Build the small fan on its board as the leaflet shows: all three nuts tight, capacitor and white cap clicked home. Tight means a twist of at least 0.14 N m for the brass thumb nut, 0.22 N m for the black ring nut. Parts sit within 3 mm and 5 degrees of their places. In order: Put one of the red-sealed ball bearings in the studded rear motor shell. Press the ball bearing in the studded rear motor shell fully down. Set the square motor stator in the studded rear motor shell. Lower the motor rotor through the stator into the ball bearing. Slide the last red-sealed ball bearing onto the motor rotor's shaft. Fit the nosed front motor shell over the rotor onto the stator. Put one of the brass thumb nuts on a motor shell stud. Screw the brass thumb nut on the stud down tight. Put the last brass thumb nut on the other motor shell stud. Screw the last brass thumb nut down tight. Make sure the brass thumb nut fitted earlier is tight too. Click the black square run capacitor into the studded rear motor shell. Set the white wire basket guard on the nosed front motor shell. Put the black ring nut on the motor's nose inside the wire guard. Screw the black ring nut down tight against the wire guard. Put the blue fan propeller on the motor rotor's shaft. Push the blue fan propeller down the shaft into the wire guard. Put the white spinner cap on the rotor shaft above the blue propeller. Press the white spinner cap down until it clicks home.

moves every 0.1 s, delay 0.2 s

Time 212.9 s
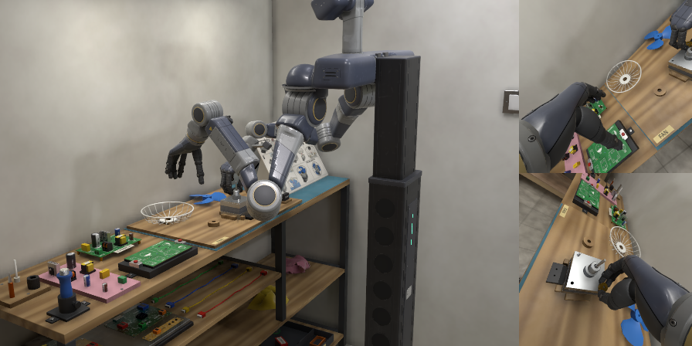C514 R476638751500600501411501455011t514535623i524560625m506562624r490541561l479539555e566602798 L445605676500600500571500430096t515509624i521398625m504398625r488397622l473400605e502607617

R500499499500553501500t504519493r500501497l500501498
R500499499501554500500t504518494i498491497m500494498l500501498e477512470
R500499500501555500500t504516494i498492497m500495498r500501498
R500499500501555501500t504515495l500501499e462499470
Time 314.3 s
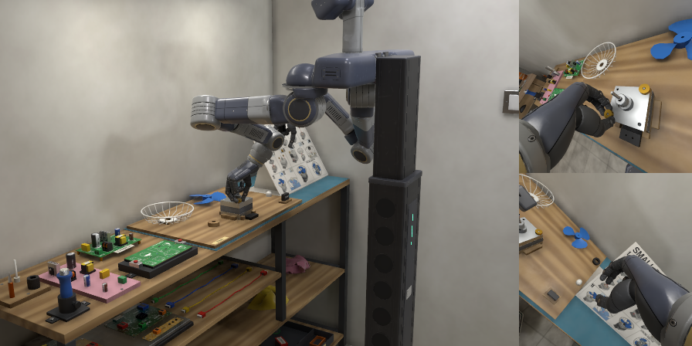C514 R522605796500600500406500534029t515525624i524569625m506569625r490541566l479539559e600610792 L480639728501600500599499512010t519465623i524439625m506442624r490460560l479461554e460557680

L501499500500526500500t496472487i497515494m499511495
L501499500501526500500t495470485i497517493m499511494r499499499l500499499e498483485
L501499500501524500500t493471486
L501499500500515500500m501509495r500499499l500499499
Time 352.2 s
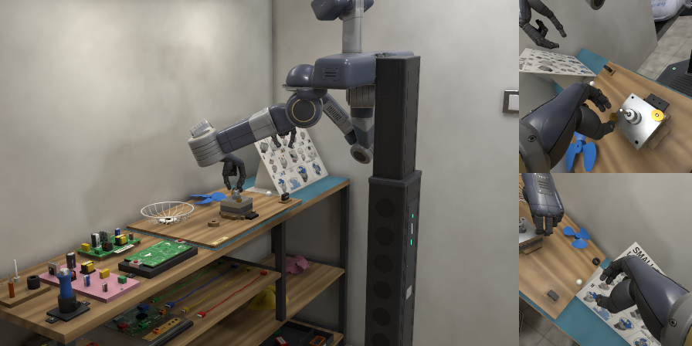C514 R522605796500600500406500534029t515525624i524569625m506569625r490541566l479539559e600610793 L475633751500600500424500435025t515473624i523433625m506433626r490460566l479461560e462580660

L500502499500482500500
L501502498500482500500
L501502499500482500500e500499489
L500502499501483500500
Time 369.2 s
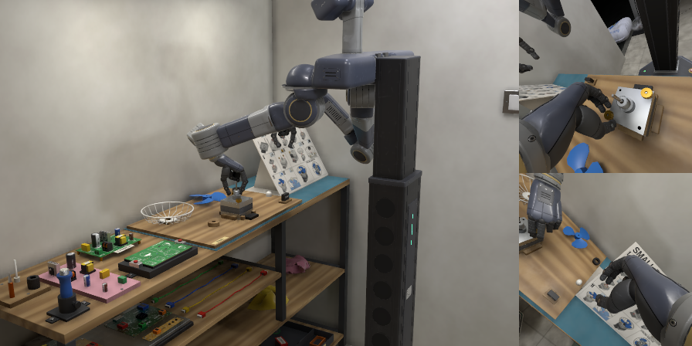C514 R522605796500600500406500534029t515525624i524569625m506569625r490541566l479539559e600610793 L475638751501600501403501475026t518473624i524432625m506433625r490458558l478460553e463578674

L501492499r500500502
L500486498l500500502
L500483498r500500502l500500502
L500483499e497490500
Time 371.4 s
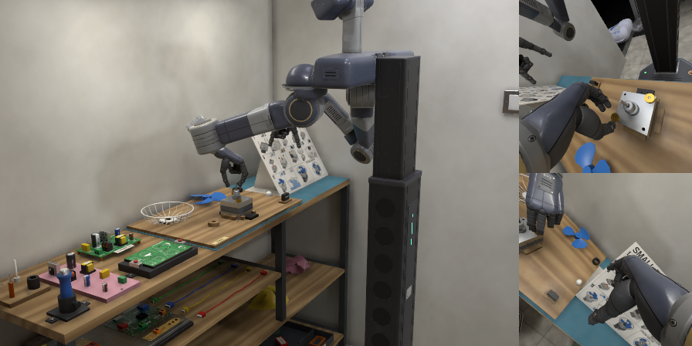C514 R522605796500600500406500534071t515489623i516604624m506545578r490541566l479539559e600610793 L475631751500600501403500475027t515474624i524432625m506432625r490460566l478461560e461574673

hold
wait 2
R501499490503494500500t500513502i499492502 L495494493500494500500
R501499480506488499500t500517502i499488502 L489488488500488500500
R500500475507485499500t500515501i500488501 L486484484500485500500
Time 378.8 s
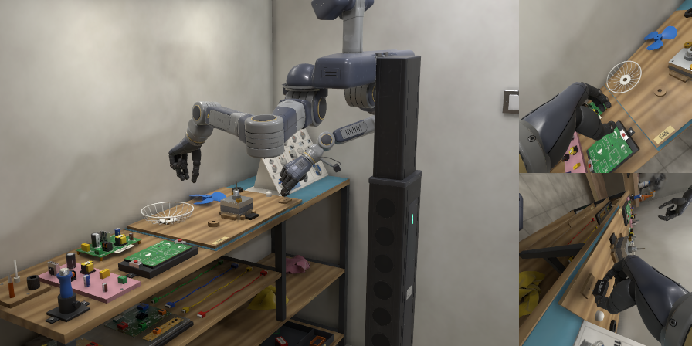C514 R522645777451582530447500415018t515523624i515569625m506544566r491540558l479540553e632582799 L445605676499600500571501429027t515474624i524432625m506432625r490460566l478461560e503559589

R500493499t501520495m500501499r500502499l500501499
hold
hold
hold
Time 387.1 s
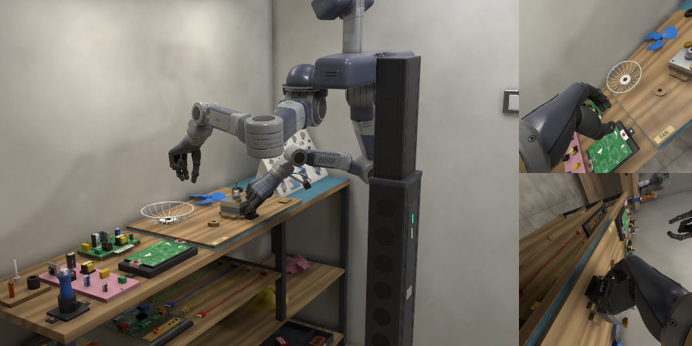C514 R491649730451582531446499416017t513524624i515569625m506545563r490543556l478542551e598624766 L445605675499600500571501429027t515474624i524432625m506432625r490460566l478461560e503559589

R500504501
R499504500
R500504499t506530490i505471489
R501504500
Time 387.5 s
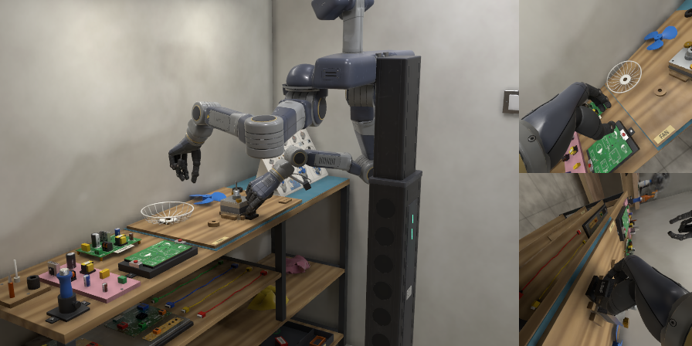C514 R491649730451582531446499416017t513524624i515568625m506545563r490543556l478542551e598624765 L445605675499600500571501429027t515474624i524432625m506432625r490460566l478461560e503559589

R502504502
R503504504
R502504503
R501504501
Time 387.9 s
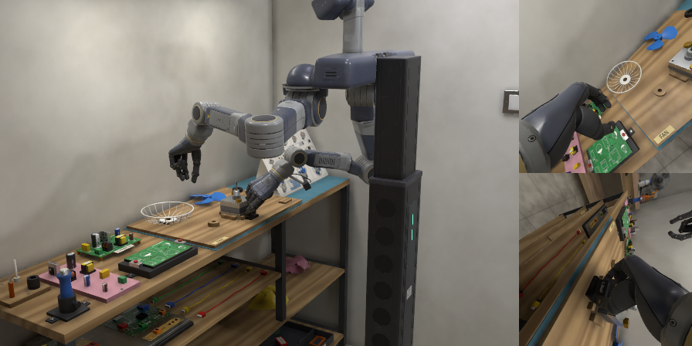C514 R491649730451582531446499416017t513524624i515569625m506545563r490543556l478542551e598624766 L445605675499600500571501429027t515474624i524432625m506432625r490460566l478461560e503559589

hold
hold
R501505500
R500505500
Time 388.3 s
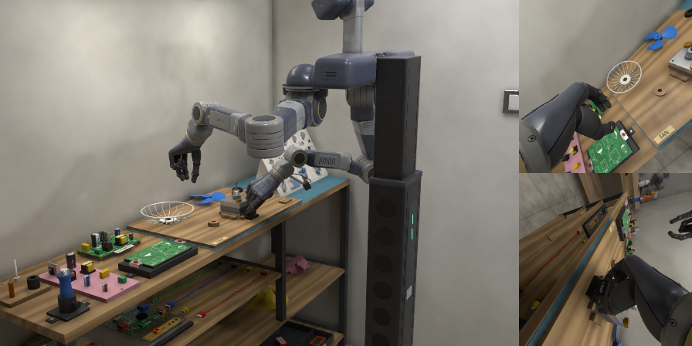C514 R491649730451581531446499416017t513524624i515568625m506545563r490543556l478542551e598624765 L445605675499600500571501429027t515474624i524432625m506432625r490460566l478461560e503559589

hold
hold
R503505502
R504505504
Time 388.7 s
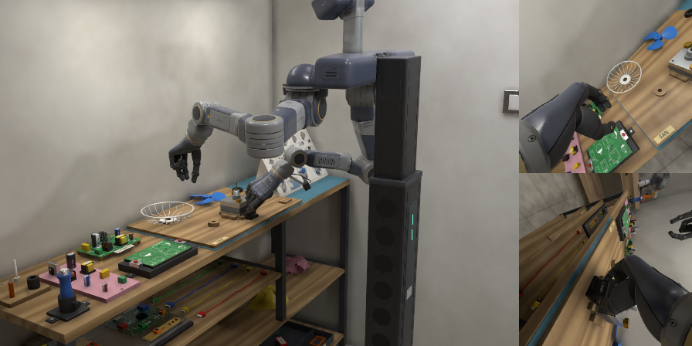C514 R491649730451581531445499416017t513524624i515568625m506545563r490543556l478542551e598624765 L445605675499600500571501429027t515474624i524432625m506432625r490460566l478461560e503559589

hold
R501505503
R500504501
R499504500
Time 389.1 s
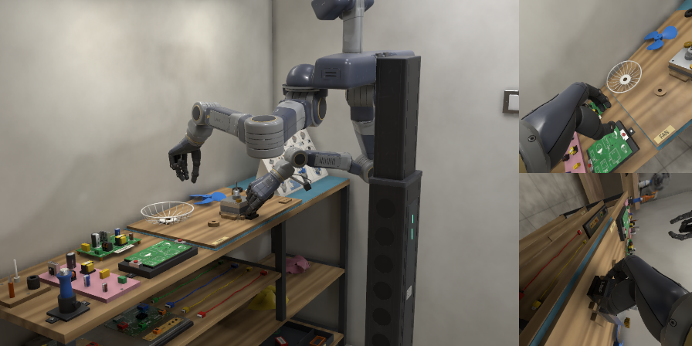C514 R492650730451582531446499416017t515524624i515568625m506545563r490543556l478542551e598623766 L445605675499600501571501429027t515474624i524432625m506432625r490460566l478461560e503559589

R499505499
R500505500
R501505502t505532489i505470489
R502505504t506534488i506470488
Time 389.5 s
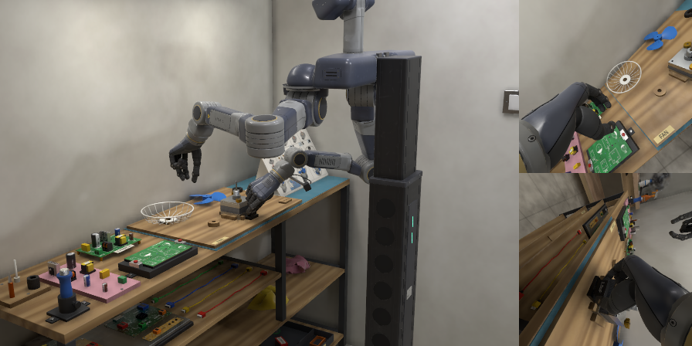C514 R491650730451581531445499416018t514523624i515568625m506545563r490543556l478542551e598624766 L445605676499600500571501429027t515474624i524432625m506432625r490460566l478461560e503559589

Ri503469487
hold
R501506502
R501506501
R501506501
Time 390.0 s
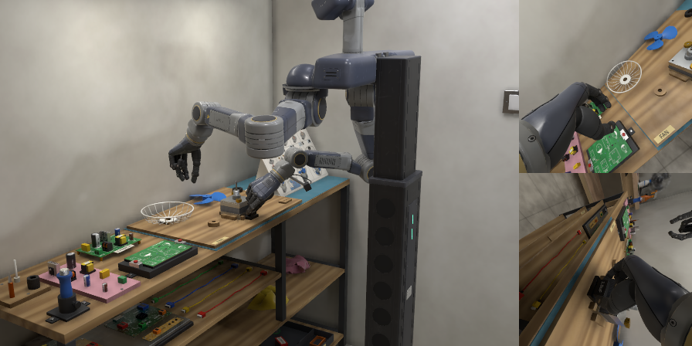C514 R491650730451581531446499416017t515524624i516568625m506545563r490543556l478542551e598623767 L445605675499600501571501429027t515474624i524432625m506432625r490460566l478461560e503559589

hold
hold
R501504501t505528491i503473490
R501501501t505525493i502476492
R501500501t504523494i501478493
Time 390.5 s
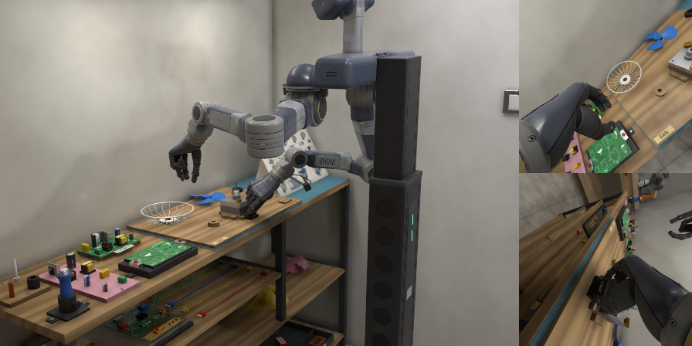C514 R491650730451581531445499416017t515524624i517568625m506545563r490543556l478542551e598623766 L445605675499600500571501429027t515474624i524432625m506432625r490460566l478461560e503559589

R501500501t503517496i501484496e500502494
R501499501t501506499i502495499e500501495
Rt500500499i502501500
Rt500499500i501502500
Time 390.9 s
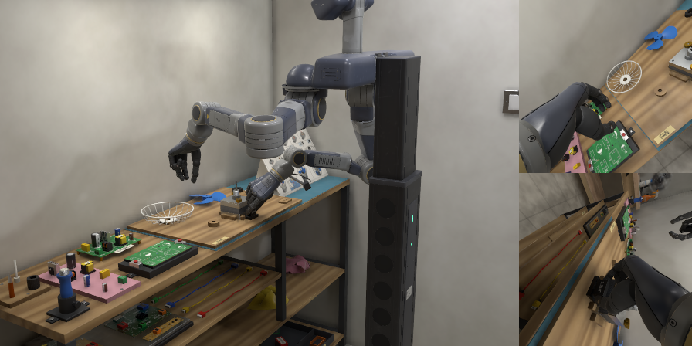C514 R491650730452582531446500416018t516523624i515568625m506545563r490543556l478542551e598624765 L445605675499600500571501429027t515474624i524432625m506432625r490460566l478461560e503559589

Rt500497500i501503500
Rt500496500i501504500
Rt500495500i500505500m500499505r500498503l501498502
Rt499497500i498503500m500500506r500497504l501497503
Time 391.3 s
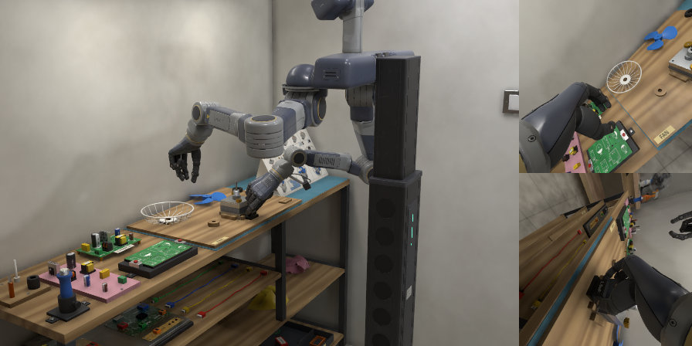C514 R491649731452582531446500416023t516520624i517572625m506545563r490543556l478542551e598624765 L445605676499600500571501429027t515474624i524432625m506432625r490460566l478461560e503559589

R502499500m500500506r500498506l500498505
R502494500i499501500m500500506
R501489501t500501500r500499503l500500503
R501486500m500500503r500500502
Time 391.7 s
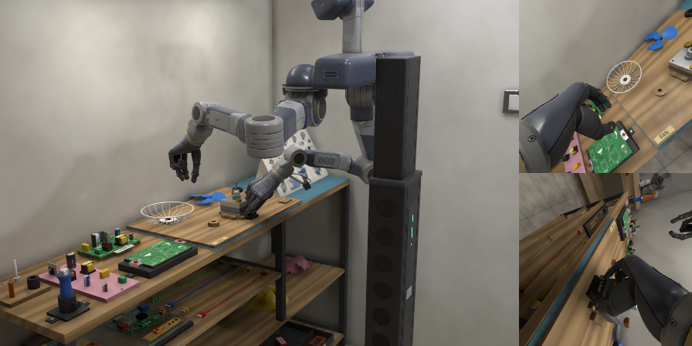C514 R491649731452582531446500416028t515517624i515576625m506544570r490540561l478539555e598624765 L445605676499600500571501429027t515474624i524432625m506432625r490460566l478461560e503559589

R501487500r500500502l501500502
R501492500m500500501r500500502
Rr500500502l500500502
hold
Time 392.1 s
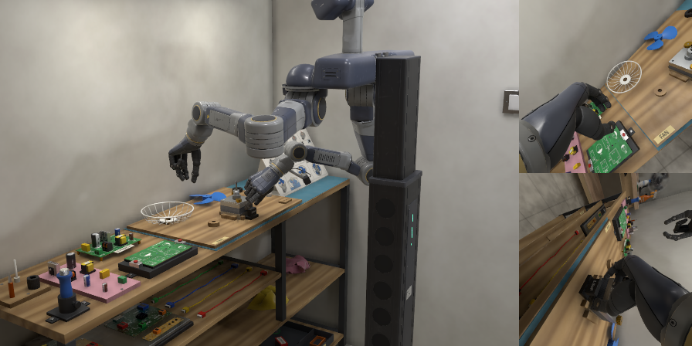C514 R491644731452582531446500416028t515517624i515576625m506544574r490540564l479539558e597625762 L445605675499600500571501429027t515474624i524432625m506432625r490460566l478461560e503559589

hold
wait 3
Rt500508500i500492500
Rt500512500i500489500
Rt500511500i500489500
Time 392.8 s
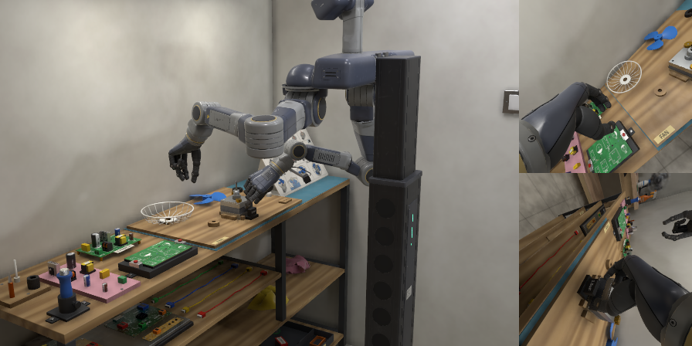C514 R491644731452582531446500416027t515518624i515576625m506544574r490540566l478539560e597625762 L445605675499600500571501429027t515474624i524432625m506432625r490460566l478461560e503559589

Rt500510500i501489500
Rt500503499i500496499
Rt501516495i502484494m500500498r500501498l501501498
Rt500503500i500497500m499500500r499500500l501500500
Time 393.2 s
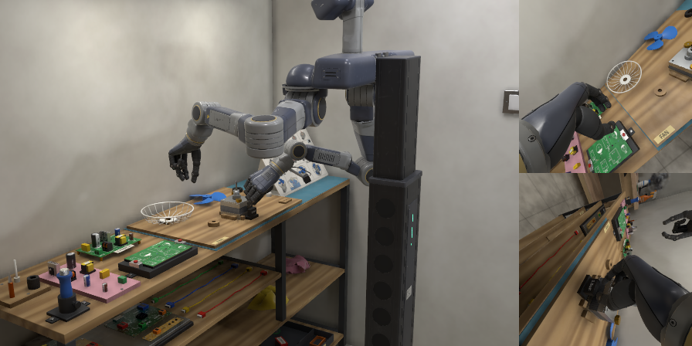C514 R491644731452582531446500416006t515531624i516562625m506544574r490540566l478539560e597625762 L445605676499600500571501429027t515474624i524432625m506432625r490460566l478461560e503559589

Rt499499501i499502502m500500501r500500501
Rt499496501i499505502m500500501r500500501l500500501
Rt502516494i503485493m500500498r500500498l500500498
R502501500t500500501i500500501m500499500r499500500l499500500
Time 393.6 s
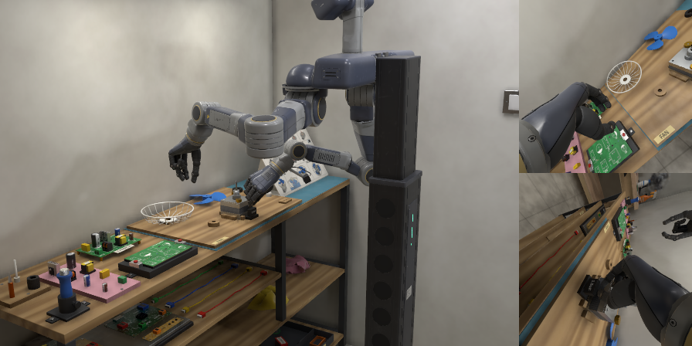C514 R491644731452582531446500416000t515536624i516558625m506544574r490540566l479539560e597625762 L445605676499600500571501429027t515474624i524432625m506432625r490460566l478461560e503559589

R503504501t501507498i501494498m500500499r500500499l500500499
R502507501t500499500i499500500m500500497r500500497l501501497
R501508500t500495501i499505501m500500501r500500501l501500501
R502508500m500500502l500500502
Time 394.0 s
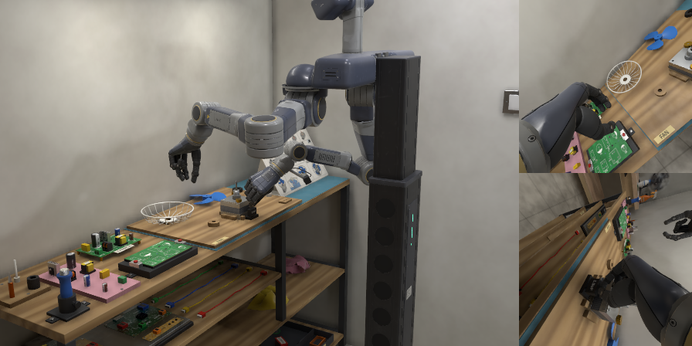C514 R492645731452582531446500416000t516541622i517553624m506543573r490540565l478539558e597624763 L445605675499600500571501429027t515474624i524432625m506432625r490460566l478461560e503559589

R502512500t500500501i499503501m500500502r500500502
R502513500t502509498i501495499m500500498r500501498l500500498
R502513501t503517494i502488495m500500497r500500497
Rm500500497r500500497
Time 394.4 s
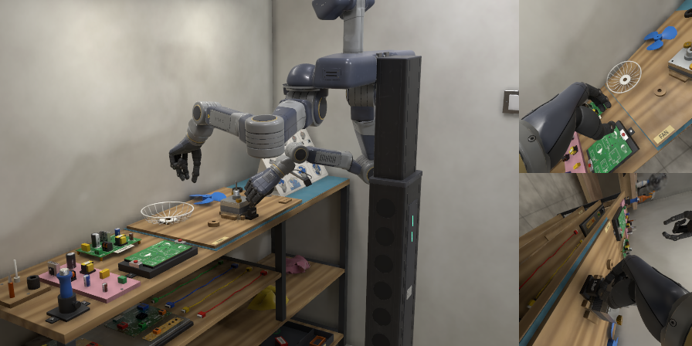C514 R492645731450581531445498416000t514539623i517552623m506543573r490540565l478539559e598624766 L445605676499600500571501429027t515474624i524432625m506432625r490460566l478461560e503559589

Rt502511496i501492497m500500497r500500497l501501497
Rt502506498i501497499m500500497r500500497
Rt502504499i500499500m500500497r500500497l501501498
Rt502502500i500501501m500500497r500501497l500501498
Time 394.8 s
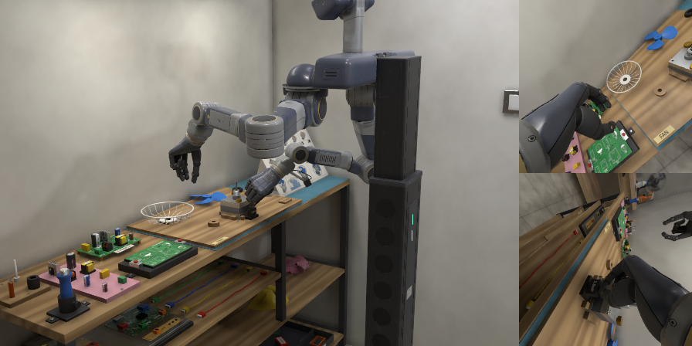C514 R491645730449581531445498416000t514541623i517550622m506544570r490540562l479540556e598624766 L445605675499600501571501429027t515474624i524432625m506432625r490460566l478461560e503559589

R502510501t501500500i499503502m500500497
R502505501t501499500i499504502m500500499r500501499
R502498501t501499500i499505502r500501501l500500501e498503490
R502491501t501496501i499508502m500500502r500500503l501499502
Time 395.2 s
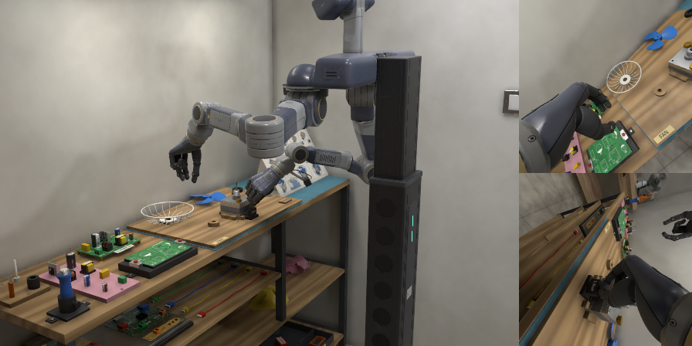C514 R491645730450581531445498416000t514539623i517551623m506544566r490541559l479541553e598624765 L445605675499600500571501429027t515474624i524432625m506432625r490460566l478461560e503559589

R501485500t501491501i499511501m500500504r500499504l500499503
R501484500t500490501i499510501
R502488500r500500502l500500502
Rt500497500m500500502r500500502l500500502
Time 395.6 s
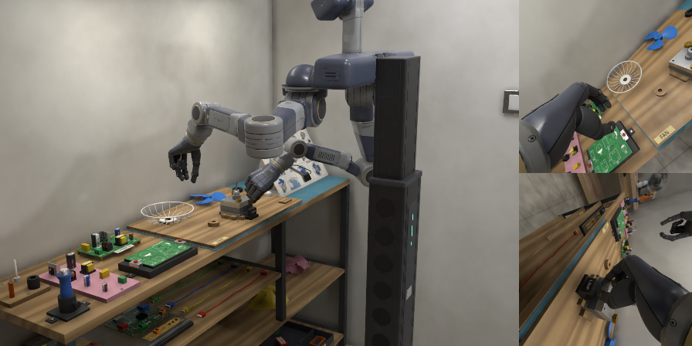C514 R492640731452582531446500416007t515531624i516562625m507544570r490541562l478540556e596625760 L445605675499600500571501429027t515474624i524432625m506432625r490460566l478461560e503559589

Rm500500502r500500502
Rm500500502r500500502l500500502
Rm500500502r500500502
hold
Rm500500502l501499501
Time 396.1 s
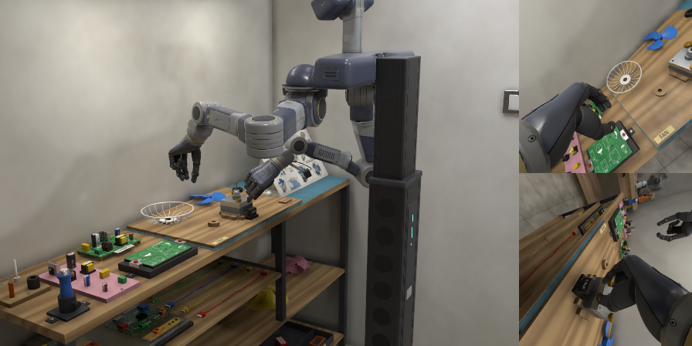C514 R492639731452582531446500416011t515528624i515565626m507544573r490541566l478540559e596625759 L445605675499600500571501429027t515474624i524432625m506432625r490460566l478461560e503559589

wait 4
L502499501
hold
hold
hold
R506497508499503499500 L499498506499498500500t500509500i500491500m500491500
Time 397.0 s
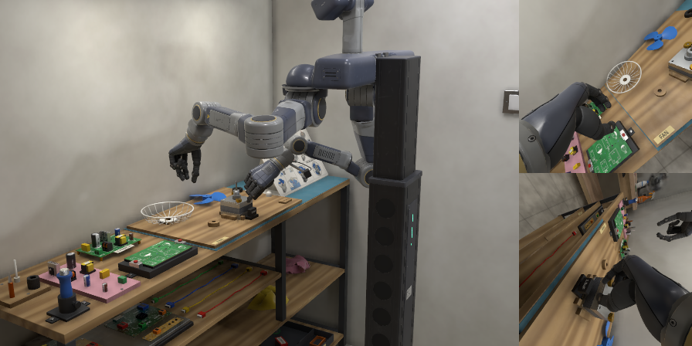C514 R492639731452582531446500416011t515528624i515565626m507544574r490541566l479539560e596625759 L445605676499600500571501429027t515474624i524432625m506432625r490460566l478461560e503559589

R513495518498507498500 L495499512499497500500t500517500i500483500m500483500
R519493528496510497500e515492523 L491507521500496500500t500523500i500477500m500477500
R524491535495513496500e519490523 L487516529500495500500t500526500i500475500m500475500
R527490539495515495500e522489521 L484521534500495500500t500522498i500482499m500478500
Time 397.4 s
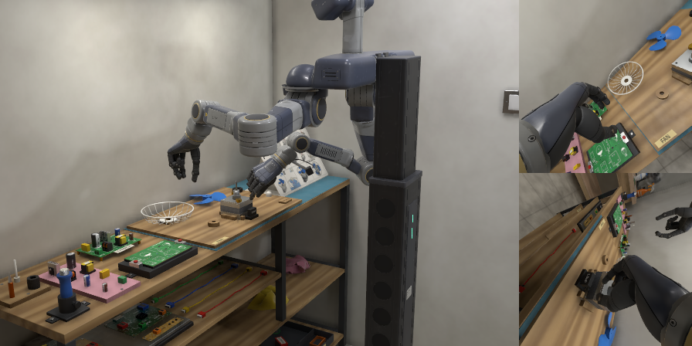C514 R497637738457584533438499422011t515528624i515565626m507544574r490541566l479539560e600623766 L443606681500600500574500432060t515490625i524415626m506415625r490460566l478461560e496559592

R528490541495515495500e523486524 L484523536500494500500i500489499
R527489542495516495500e523484524 L484523536500494500500i500495499
R526488541495516495500e522482522 L483523536500494501500
R523486538495515495500e516484518 L483523536500494501500i500499500
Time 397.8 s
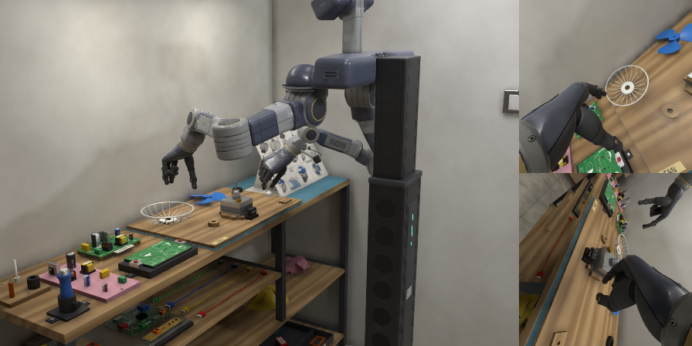C514 R509633756471590534421498438011t515528624i515565626m507544574r490541566l479539560e610617777 L435617696501600499579499439096t515511623i524395624m507394625r490460566l478461560e480564605

R519484534495514496500e509492508 L483523536500494501500
R514485528495514497500 L483523535500494501500
R509487522495514498500 L483523534500494500500
R507488518494514499500 L485521532501495500500e486511537
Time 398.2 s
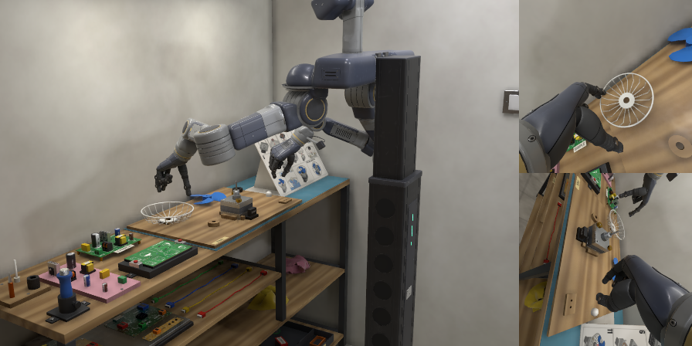C514 R517627770483593532411499455011t515528624i515565626m507544574r490541566l479539560e615612781 L427626711500600499584499446096t515512623i524394624m507394625r490460566l478461560e471569618

R506488517493515500500 L487519527501495501500
R506487517493516500500 L492517517500496501500
R505485516493516500500 L497514508500497501500
R504484517493516499500 L499507502
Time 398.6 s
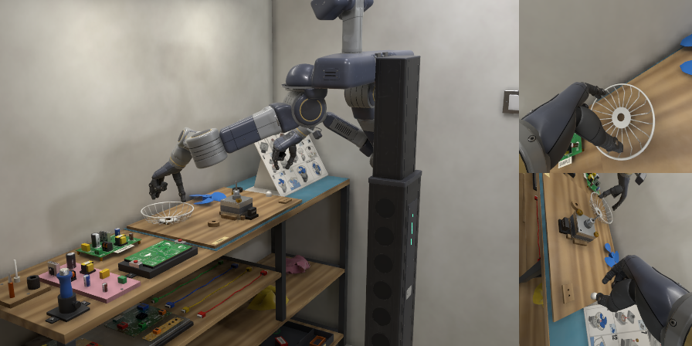C514 R520621779492597524402496480011t515528624i515565626m507544574r490541566l479539560e613615778 L420637724501600499588499453096t515512623i524394624m507394625r490460566l478461560e464576636

R504485517493516499500
R503485517493516500500 L501499499
R503484517493516500500
R503483517492516499500
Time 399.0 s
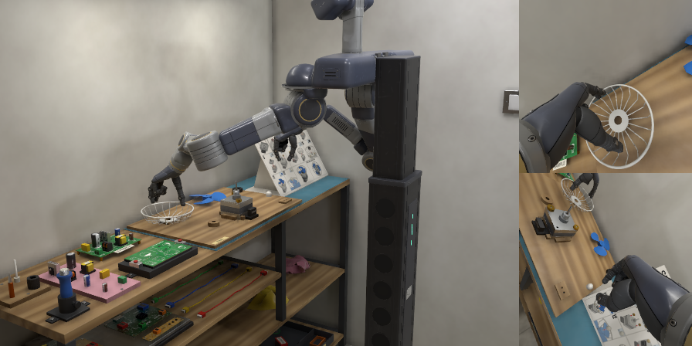C514 R521615786497599515400496502011t515528624i515565626m507544574r490541566l479539560e608615781 L420639725500600499589500454096t515512623i524394624m507394625r490460566l478461560e464577637

R502483517493516499500
R502484515494515500500
R502487512494512500500
R502492507497507500500
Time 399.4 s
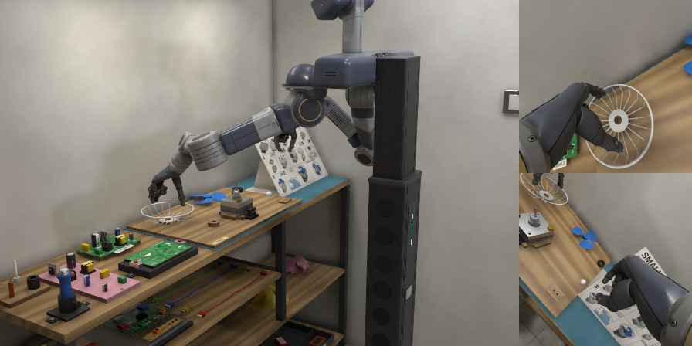C514 R522608793500600504404499527011t515528624i515565626m507544574r490541566l479539560e603612789 L420639725500600499589500454096t515512623i524394624m507394625r490460566l478461560e464577637

hold
hold
hold
hold
R501500499
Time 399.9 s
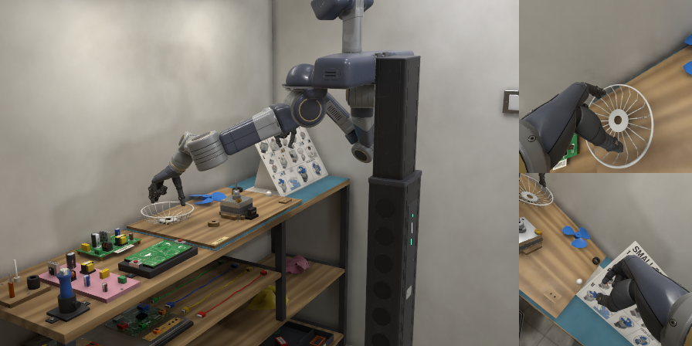C514 R522605796500600500406500535011t515528624i515565626m507544574r490541566l479539560e601609793 L420639725500600499589500454096t515512623i524394624m507394625r490460566l478461560e464577637

R501501499 L500500499
hold
hold
L501499499
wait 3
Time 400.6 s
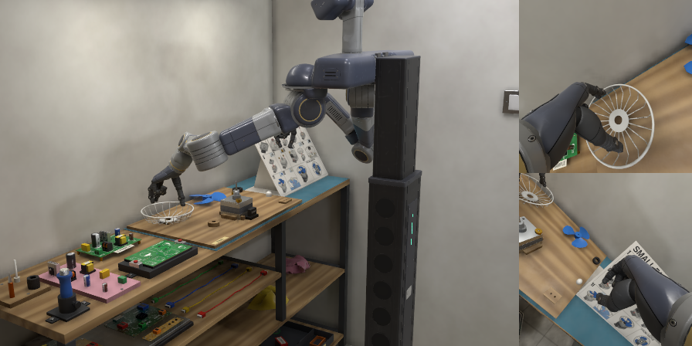C514 R522605795500600500406500535011t515528624i515565626m507544574r490541566l479539560e601610793 L420639725500600499589500454096t515512623i524394624m507394625r490460566l478461560e464577637

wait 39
L501510500
L501520500
L501524499501500499500e503510503
L500524499e503509503
L501521499e503510504
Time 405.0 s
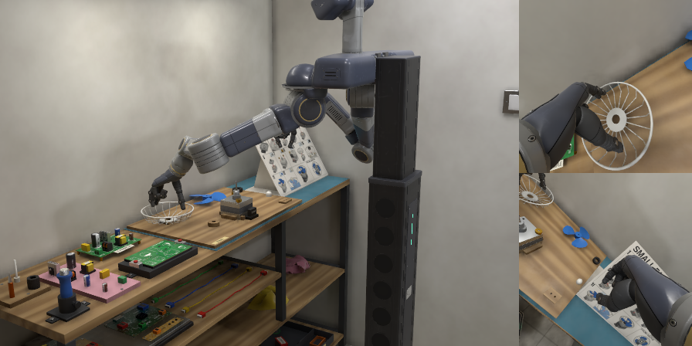C514 R522605795500600500406500535011t515528624i515565626m507544574r490541566l479539560e601610793 L420645725500600499589499454096t515512623i524394624m507393625r490460566l478461560e465581637

L501515500e503508503
R501499499 L501508499e502504502
hold
hold
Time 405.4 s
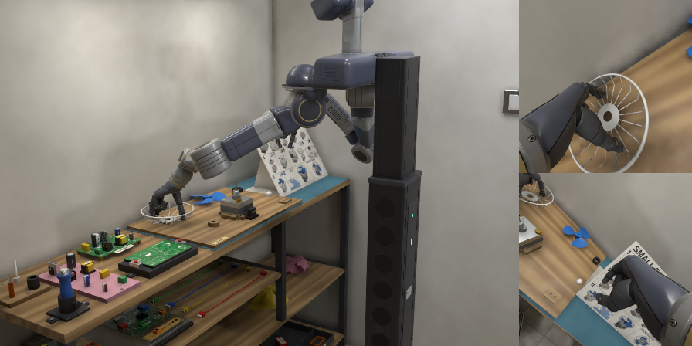C514 R522605795500600500406500535011t515528624i515565626m507544574r490541566l479539560e601610793 L420653725501600500589499454096t515512623i524394624m507393625r490460566l478461560e466584638

Lt500490502i500504501m500504500
Lt500482502i500512501m500512500
Lt500484501i500513501m500512500
Lt500488500i500511500m500512500
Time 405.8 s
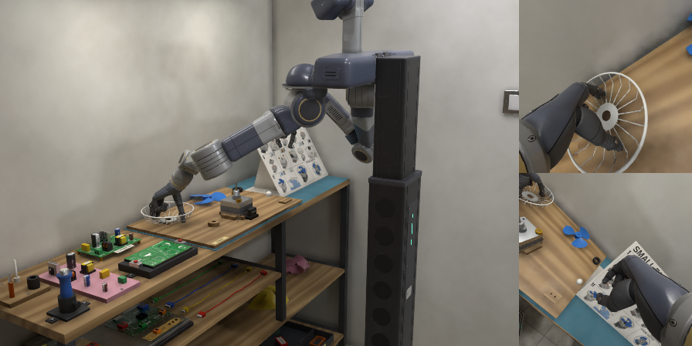C514 R522605795500600500406500535011t515528624i515565626m507544574r490541566l479539560e601609793 L420653725501600500589499454095t515507624i524397625m506396625r490460566l478461560e467584639

Lt500494500i500511500m499512500
Lt500491500i500511500m499512500
Lt500494500i501500500m499500500
Lt500488500i501500500m499500499r500499498l501500499
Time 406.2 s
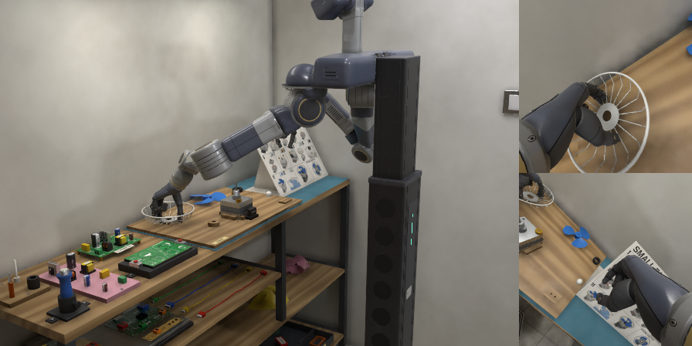C514 R522605795500600500406500535011t515528624i515565626m507544574r490541566l479539560e601609793 L420653725501600500589499454071t515497624i523412625m507411626r490460566l478461560e467584639

Lt500485500i501503500m499502499r500500497l501499497
hold
L501498500m499504500r500500497l501500497
L501492500m499504500r500500497l500500498
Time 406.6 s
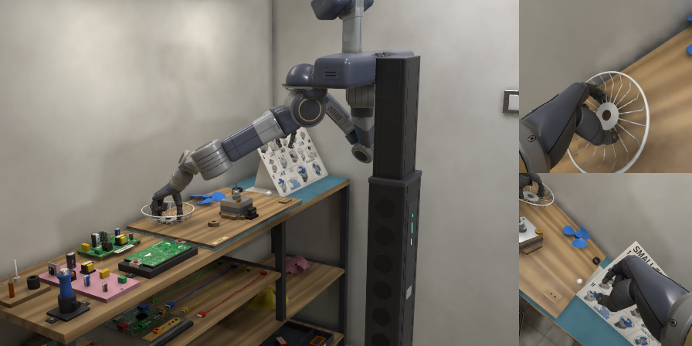C514 R522605795500600500406500535011t515528624i515565626m507544574r490541566l479539560e601609793 L420653725501600500589499454068t515492624i523410625m507409625r490460564l479461558e467584639

L501484500
L500476499r500500497l500500498
L501472499
L501474500r499500497l500499498e495486497
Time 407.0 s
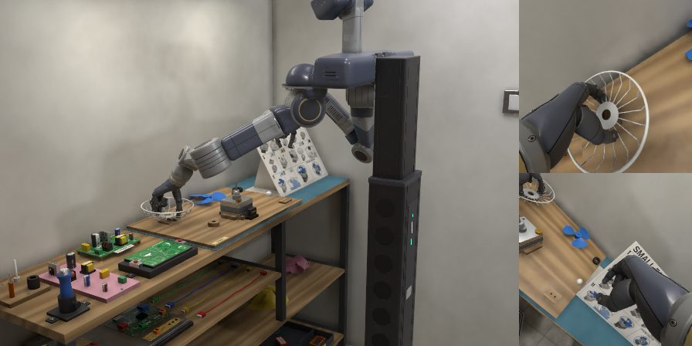C514 R522605795500600500406500535011t515528624i515565626m507544574r490541566l479539560e601609793 L420649725501600500589499454067t515491624i523410625m508410625r491460561l479460555e466583638

L501479500e495487499
L501488500m498504500r500499498l500499498
hold
L501499500
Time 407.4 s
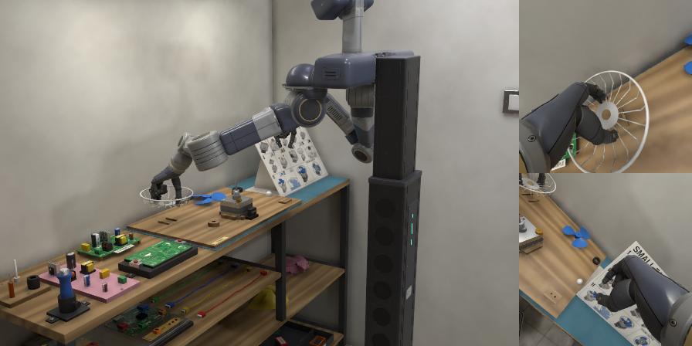C514 R522605795500600500406500535011t515528624i515565626m507544574r490541566l479539560e601609793 L420638725501600500589499454066t515491624i523410625m508410625r490460558l478459553e464577636

Lr499499499l500499499
hold
L501499499
Lr500498499
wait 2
L509494502500499500500
L519489506500498500500
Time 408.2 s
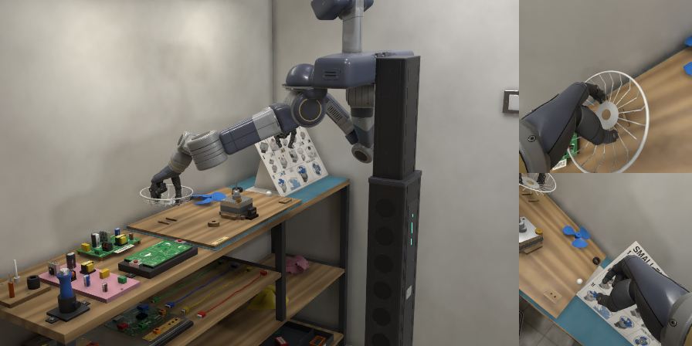C514 R522605795500600500406500535011t515528624i515565626m507544574r490541566l479539560e601609793 L420638725501600500589499454066t515491624i522410625m508410625r490457556l478458551e464577636

L529483510500496500500
L536479512500495500500e495496511
L540476513500494500500e494494515
L542475514500494499500e493493520
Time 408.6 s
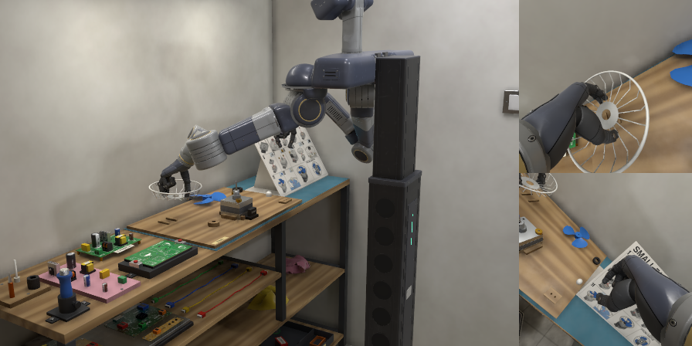C514 R522605795500600500406500535011t515528624i515565626m507544574r490541566l479539560e601610793 L431632729501600500591499459066t515491624i522410625m508410625r490457556l478458551e463576639

L543475515500494499500
L543476514499494499500
L544479512499493499500
L547484511500493499500e497498534
